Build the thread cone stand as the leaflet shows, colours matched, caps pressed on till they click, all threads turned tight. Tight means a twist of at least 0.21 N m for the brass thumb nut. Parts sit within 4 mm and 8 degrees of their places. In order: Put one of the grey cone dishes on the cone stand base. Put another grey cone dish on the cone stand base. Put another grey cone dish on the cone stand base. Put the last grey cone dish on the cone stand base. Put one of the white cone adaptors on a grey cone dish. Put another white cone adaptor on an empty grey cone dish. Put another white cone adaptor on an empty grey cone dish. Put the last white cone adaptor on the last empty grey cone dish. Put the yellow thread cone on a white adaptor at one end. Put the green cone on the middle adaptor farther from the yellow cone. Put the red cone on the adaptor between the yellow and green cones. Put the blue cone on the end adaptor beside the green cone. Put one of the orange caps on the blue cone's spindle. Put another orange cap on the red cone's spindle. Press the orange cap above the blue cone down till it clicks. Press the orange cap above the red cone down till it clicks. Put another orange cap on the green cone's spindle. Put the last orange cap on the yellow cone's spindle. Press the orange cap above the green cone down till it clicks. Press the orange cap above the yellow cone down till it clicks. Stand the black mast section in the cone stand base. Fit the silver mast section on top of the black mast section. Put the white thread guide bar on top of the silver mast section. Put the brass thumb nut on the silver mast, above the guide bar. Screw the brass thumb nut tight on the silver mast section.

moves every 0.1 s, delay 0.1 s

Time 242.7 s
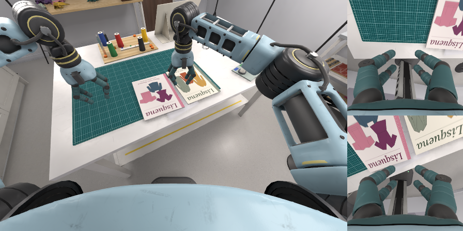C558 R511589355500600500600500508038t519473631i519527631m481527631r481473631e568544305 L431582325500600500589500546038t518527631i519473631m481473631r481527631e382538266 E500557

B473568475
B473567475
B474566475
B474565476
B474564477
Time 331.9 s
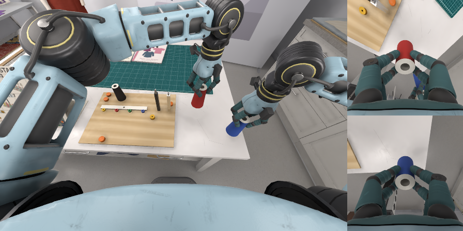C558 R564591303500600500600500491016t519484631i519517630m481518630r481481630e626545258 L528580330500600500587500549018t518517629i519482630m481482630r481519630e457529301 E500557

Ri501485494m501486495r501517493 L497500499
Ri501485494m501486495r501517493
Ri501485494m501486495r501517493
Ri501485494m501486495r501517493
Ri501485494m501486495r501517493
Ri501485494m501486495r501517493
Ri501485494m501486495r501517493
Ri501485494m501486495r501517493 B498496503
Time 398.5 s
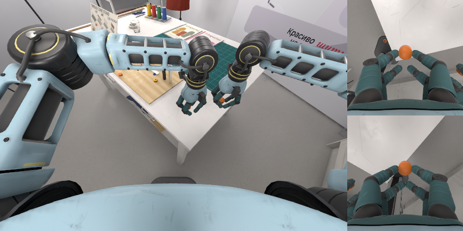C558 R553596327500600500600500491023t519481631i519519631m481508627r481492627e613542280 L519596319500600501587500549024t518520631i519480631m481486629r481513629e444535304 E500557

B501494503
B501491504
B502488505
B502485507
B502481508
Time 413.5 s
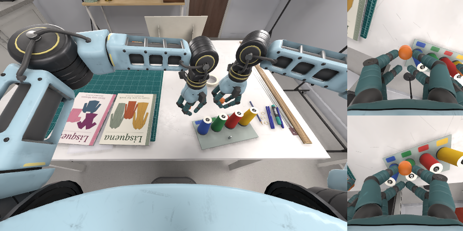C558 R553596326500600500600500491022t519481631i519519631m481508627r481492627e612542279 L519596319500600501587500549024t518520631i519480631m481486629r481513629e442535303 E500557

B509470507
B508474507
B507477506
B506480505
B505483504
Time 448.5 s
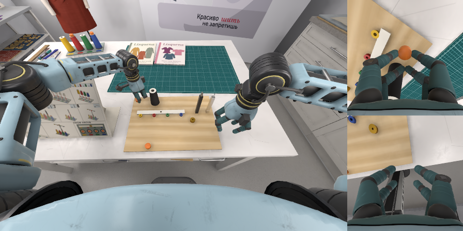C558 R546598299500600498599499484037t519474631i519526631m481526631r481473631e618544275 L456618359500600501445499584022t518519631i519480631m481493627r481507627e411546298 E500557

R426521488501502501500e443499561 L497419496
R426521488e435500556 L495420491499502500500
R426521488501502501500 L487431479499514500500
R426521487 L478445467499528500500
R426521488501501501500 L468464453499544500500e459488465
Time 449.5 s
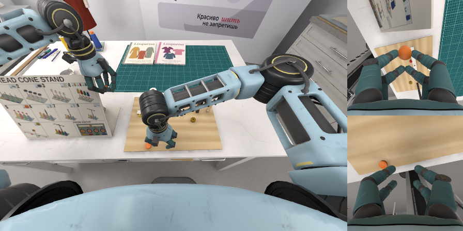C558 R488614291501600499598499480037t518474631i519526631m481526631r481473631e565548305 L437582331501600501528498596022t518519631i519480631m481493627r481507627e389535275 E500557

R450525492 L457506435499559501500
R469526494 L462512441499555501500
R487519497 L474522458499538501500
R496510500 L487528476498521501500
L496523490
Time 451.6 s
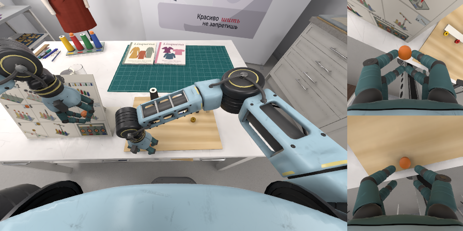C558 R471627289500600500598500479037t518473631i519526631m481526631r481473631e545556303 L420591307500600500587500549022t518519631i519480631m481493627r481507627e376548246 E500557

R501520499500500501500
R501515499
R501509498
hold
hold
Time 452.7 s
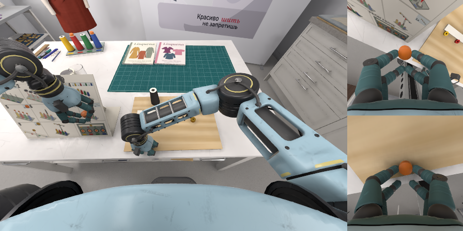C558 R471634289500600500598500479024t519481632i519521632m481516631r481484631e544559303 L420591307500600500587500549022t518519631i519480631m481493627r481507627e376548246 E500557

Ri500486495
Rt500509498i500485496m500493498r500507498
Rt500509498i500486496
hold
hold
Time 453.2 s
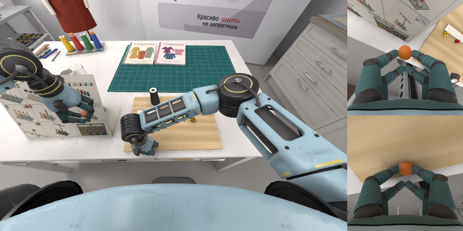C558 R471634289500600500598500479023t519481631i519520631m481507627r481493627e544559303 L420591307500600500587500549022t518519631i519480631m481493627r481507627e376548246 E500557

R501490499
R504479501 L503499499
R520469510500499500500 L516499501
R539466519500498500500 L532499504
R556466529500497500500 L553499508e511481542
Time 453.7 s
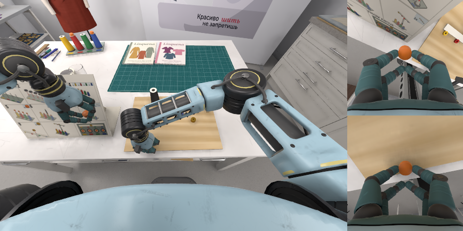C558 R475628291500600500598500479023t519482631i519520631m481507627r481493627e547557304 L423591307501600500587500549022t518519631i519480631m481493627r481507627e376548247 E500557

R566468534 L569498511e519475556
R571470537500497500500 L578498512
R572471537500497499500 L581499512500500500500
R572470537500496499500 L581499511
R572470536 L582499511
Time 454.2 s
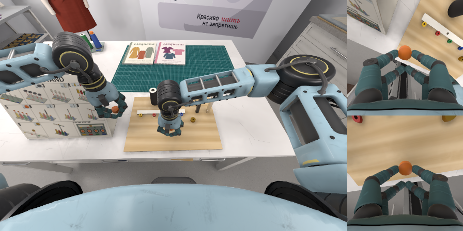C558 R501614305499600500599501483023t519482631i519520631m481507627r481493627e575548304 L451591312499600500587501548022t518519631i519480631m481493627r481507627e384538270 E500557

R572471536500497499500 L582499511
R572471537500497499500 L583499512e567486551
R572471537500496499500 L582499512500499499500
R570471536500496499500 L582499512
R560475530500497499500 L581499512
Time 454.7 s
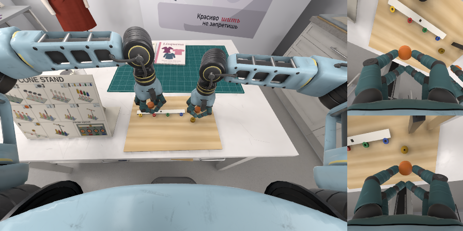C558 R531602321499600500599501488023t519482631i519520631m481507627r481493627e600543293 L485591317499600499587502549022t518519631i519480631m481493627r481507627e410532294 E500557

R547481523500498499500e519493482 L577501512501500499500
R528488514 L559509509
R513494506 L538517505
L518516502
hold
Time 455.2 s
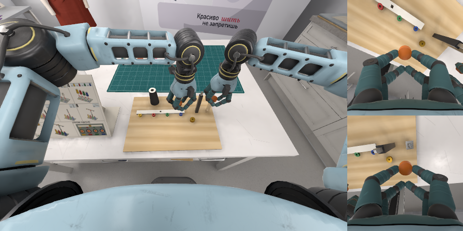C558 R546596329499600500600501491023t519482631i519520631m481507627r481493627e608541285 L510594322498600499587502549022t518519631i519480631m481493627r481507627e436532303 E500557

R498499499
hold
hold
L499499499500500500500
hold
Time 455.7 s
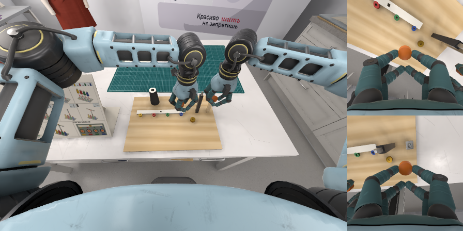C558 R546596329500600500600500491023t519482631i519520631m481507627r481493627e609541285 L512596322499600500587501549022t518519631i519480631m481493627r481507627e438533303 E500557

R498499499
R497499498
Lt500493498i500515495
hold
hold
hold
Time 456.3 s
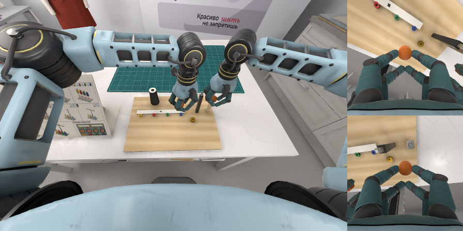C558 R546596329500600500600500491023t519482631i519520631m481507627r481493627e609541285 L512596322499600499587501549022t518519631i519480631m481493627r481507627e438533303 E500557

B499498502
B497493505
B495487508
B493481512
B491476516
B488471520
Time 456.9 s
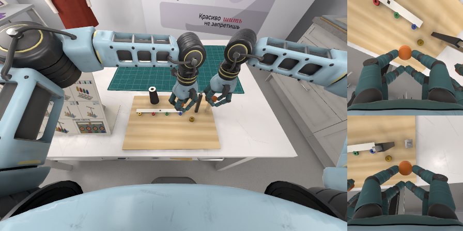C558 R546596329500600500600500491023t519482631i519520631m481507627r481493627e609541285 L512596322499600499587501549022t518519631i519480631m481493627r481507627e439533303 E500557

B487466523
B485461526
B484457529
L501500499 B482453532
B481448535
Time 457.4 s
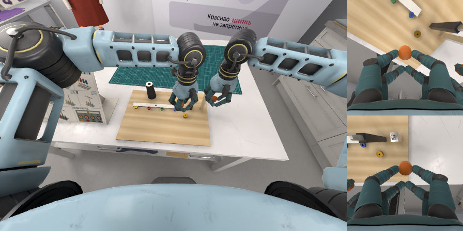C558 R546596329500600500600500491023t519482631i519520631m481507627r481493627e609541285 L512595322499600499587501549022t518519631i519480631m481493627r481507627e439533303 E500557

Ri500485495 B479445537
B478442539
B477439541
B477436543
B476434544
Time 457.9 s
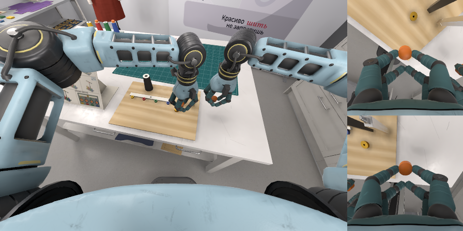C558 R546596329500600500600500491023t519482631i519520631m481507627r481493627e611541286 L512596322499600499587501549022t518519631i519480631m481493627r481507627e441533301 E500557

R500500500 B476432545
B476431546
B475431546
B475431546
B475432546
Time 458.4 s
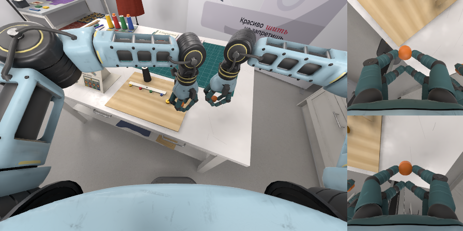C558 R546596329500600500600500491023t519482631i519520631m481507627r481493627e608541285 L512596322499600499587501549022t518519631i519480631m481493627r481507627e438534303 E500557

B476432546
B476434544
B476435543
B477437542
B478440541
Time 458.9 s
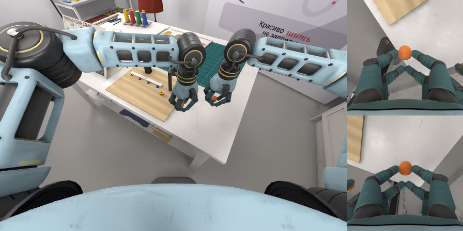C558 R545596329500600500600500491023t519482631i519520631m481507627r481493627e608541285 L512596322499600499587501549022t518519631i519480631m481493627r481507627e438534303 E500557

B479443538
B480447536
B481450534
B483454531
B484458528
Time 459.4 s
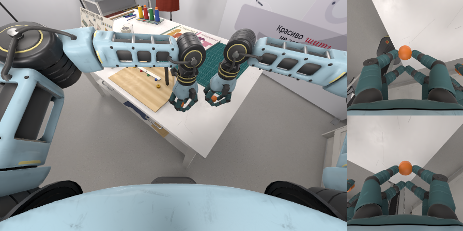C558 R545596329500600500600500491023t519482631i519520631m481507627r481493627e610541286 L512596322499600499587501549022t518519631i519480631m481493627r481507627e439534302 E500557

B486464524
B488469521
B490474518
B492478515
B494484511
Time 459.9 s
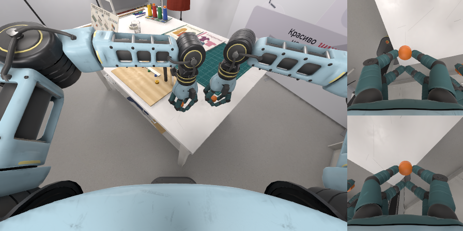C558 R545596329500600500600500491023t519482631i519520631m481507627r481493627e608541286 L511596322499600499587501549022t518519631i519480631m481493627r481507627e438534303 E500557

B496490507
B498496503
B499498501
B500497501
B501493503
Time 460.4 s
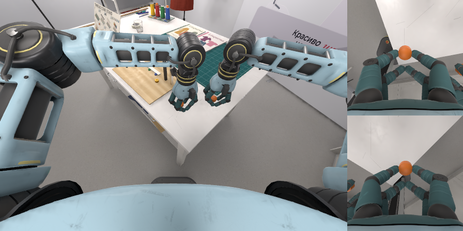C558 R545596329500600500600500491023t519482631i519520631m481507627r481493627e608541286 L511596322499600499587501549022t518519631i519480631m481493627r481507627e438533303 E500557

B501490504
B502487506
B502484507
B502480508
B502478509
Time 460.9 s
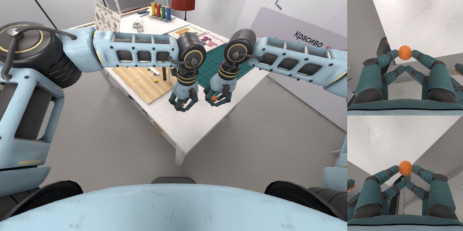C558 R546596329500600500600500491023t519482631i519520631m481507627r481493627e608541285 L512596322499600499587501549022t518519631i519480631m481493627r481507627e438533303 E500557

B503475511
B504472512
B504469513
B504467514
B505464516
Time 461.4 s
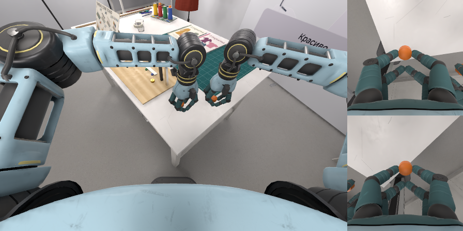C558 R546596329500600500600500491023t519482631i519520631m481507627r481493627e609541285 L512596322499600499587501549022t518519631i519480631m481493627r481507627e439533303 E500557

B505462517
B506459518
B506456519
B506454520
B506452521
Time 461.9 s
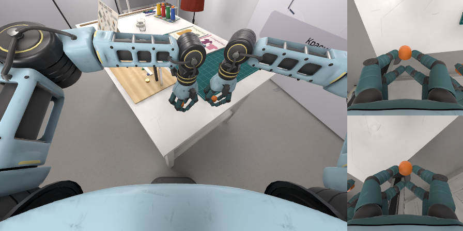C558 R546596329500600500600500491023t519482631i519520631m481507627r481493627e609541285 L512596322499600499587501549022t518519631i519480631m481493627r481507627e439533303 E500557

B507449522
B507447523
B507446523
B508444524
B509441525
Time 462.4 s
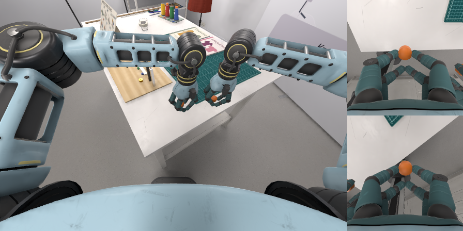C558 R546596329500600500600500491023t519482631i519520631m481507627r481493627e608541285 L512596322499600499587501549022t518519631i519480631m481493627r481507627e438533303 E500557

B509440526
B508439527
B508437528
B509435528
B510434528
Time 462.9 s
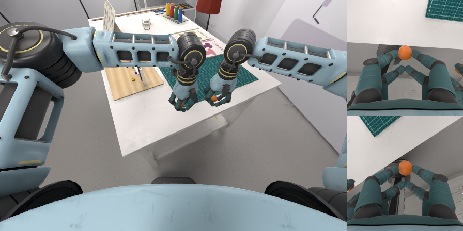C558 R546596329500600500600500491023t519482631i519520631m481507627r481493627e609541285 L512596322499600499587501549022t518519631i519480631m481493627r481507627e438533303 E500557

B510433529
B510433530
B510432530
B509431530
B509430530
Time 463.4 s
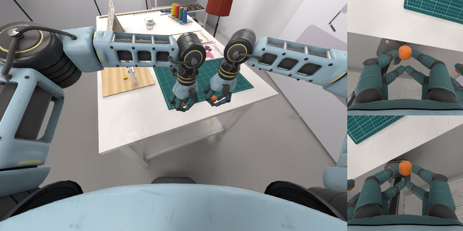C558 R545596329500600500600500491023t519482631i519520631m481507627r481493627e608541285 L512596322499600499587501549022t518519631i519480631m481493627r481507627e438534303 E500557

B510430530
B511430530
B510430530
B510429531
B510429531
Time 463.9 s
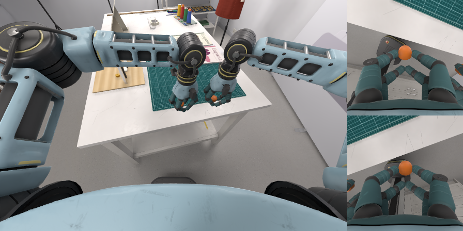C558 R545596329500600500600500491023t519482631i519520631m481507627r481493627e608541285 L512596322499600499587501549022t518519631i519480631m481493627r481507627e438534303 E500557

B510430531
B510431530
B510431530
B510431529
B510432529
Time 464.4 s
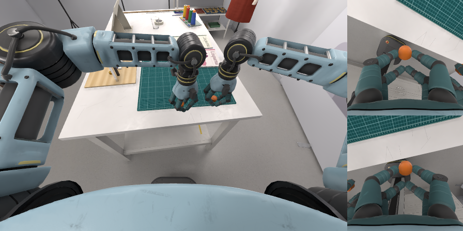C558 R545596329500600500600500491023t519482631i519520631m481507627r481493627e608541286 L512596322499600499587501549022t518519631i519480631m481493627r481507627e438534303 E500557

B509433529
B509435529
B509436528
B509437527
B509438527
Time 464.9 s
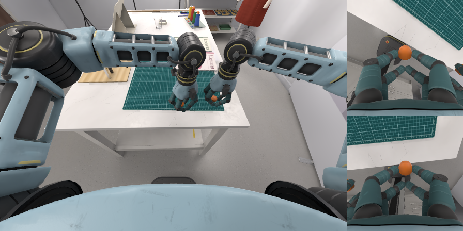C558 R545596329500600500600500491023t519482631i519520631m481507627r481493627e608541286 L512596322499600499587501549022t518519631i519480631m481493627r481507627e438534303 E500557

B509440526
Rt500507498i500484494 B508441525
B507443525
B507445524
B507447523
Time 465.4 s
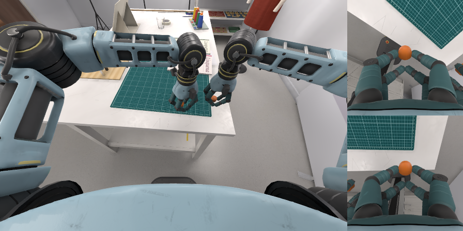C558 R545596329500600500600500491023t519481631i519520631m481507627r481493627e610541287 L512596322499600499587501549022t518519631i519480631m481493627r481507627e440533303 E500557

B507449522
B507451521
B507454520
B506456519
B505459518
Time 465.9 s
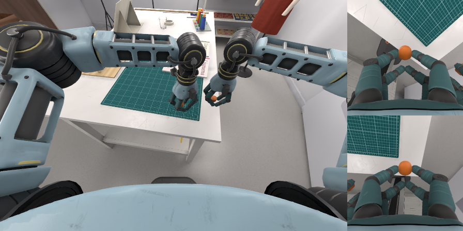C558 R545596329500600500600500491023t519481631i519520631m481507627r481493627e608541285 L512596322499600499587501549022t518519631i519480631m481493627r481507627e438533303 E500557

B505461517
B505464516
B504466515
B504469513
B504472512
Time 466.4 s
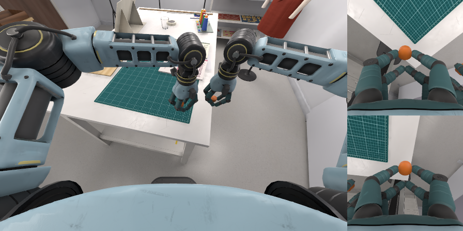C558 R545596329500600500600500491023t519481631i519520631m481507627r481493627e608541285 L512596322499600499587501549022t518519631i519480631m481493627r481507627e438533303 E500557

B503475511
B502477510
B502480508
B502484507
B502487506
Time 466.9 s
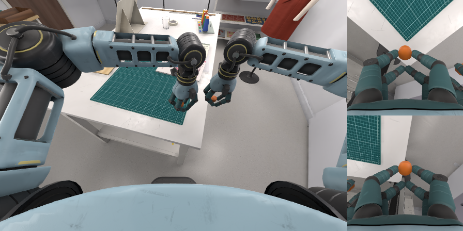C558 R545596329500600500600500491023t519481631i519520631m481507627r481493627e608541285 L512596322499600499587501549022t518519631i519480631m481493627r481507627e438533303 E500557

B502490505
B501493503
B500496502
B500497502
B500494506
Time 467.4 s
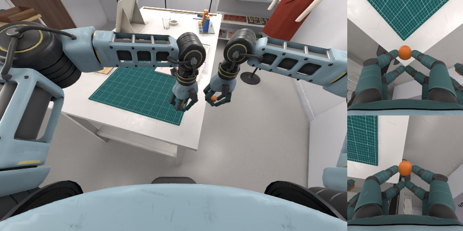C558 R545596329500600500600500491023t519481631i519520631m481507627r481493627e608541285 L512596322499600499587501549022t518519631i519480631m481493627r481507627e438533303 E500557

B500487514
B500478524
B500469533
B500462540
B500456547
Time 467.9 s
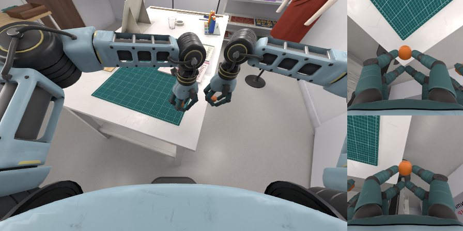C558 R546596329500600500600500491023t519481631i519520631m481507627r481493627e609541285 L512596322499600499587501549022t518519631i519480631m481493627r481507627e439533303 E500557

B501451553
B501446559
B502441563
B502438566
Rt500509497i500486495 B502436568
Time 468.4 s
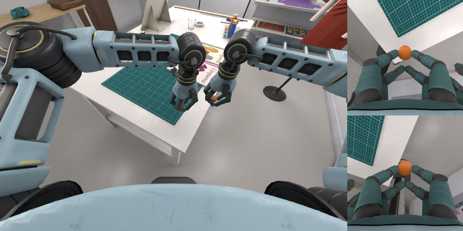C558 R546596329500600500600500491023t519481631i519520631m481507627r481493627e609541286 L512596322499600499587501549022t518519631i519480631m481493627r481507627e439534303 E500557

B502436569
B503436569
B503437568
B502439566
B501443562
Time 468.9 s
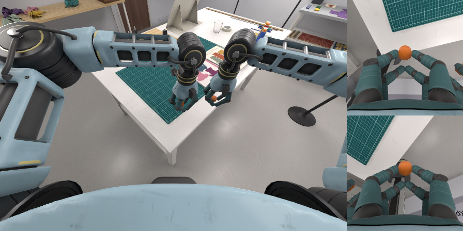C558 R545596329500600500600500491022t519481631i519520631m481507627r481493627e608541286 L512596322499600499587501549022t518519631i519480631m481493627r481507627e438534304 E500557

B501448557
B501453551
B501458544
B500465537
B500473529
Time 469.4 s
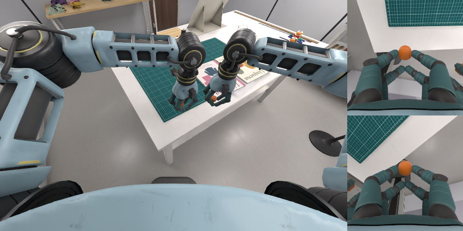C558 R545596329500600500600500491022t519481631i519520631m481507627r481493627e608541286 L511596322499600499587501549022t518519631i519480631m481493627r481507627e438534303 E500557

B500481521
B500489512
hold
B500498501
B501495501
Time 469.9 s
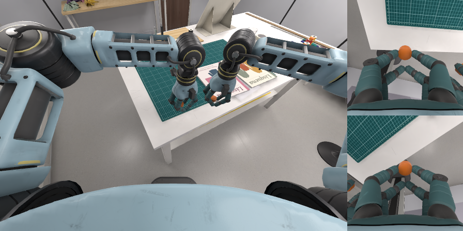C558 R545596329500600500600500491022t519481631i519520631m481507627r481493627e607541285 L511596322499600499587501549022t518519631i519480631m481493627r481507627e437533303 E500557

B502491502
B503488502
B504485503
B505482504
B506479505
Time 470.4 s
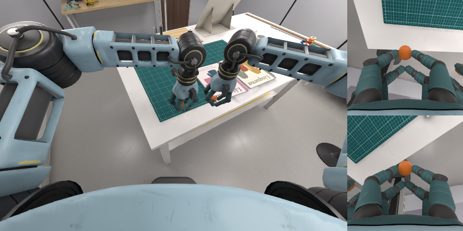C558 R546596329500600500600500491022t519481631i519520631m481507627r481493627e608541285 L512596322499600499587501549022t518519631i519480631m481493627r481507627e438533303 E500557

B506476505
B507473505
B508470506
B509467507
B509464508
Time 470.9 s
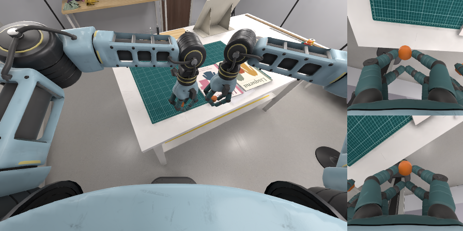C558 R546596329500600500600500491022t519481631i519520631m481507627r481493627e609541285 L512596322499600499587501549022t518519631i519480631m481493627r481507627e439534303 E500557

B510461508
B511459508
B512457509
B512454510
B513452510
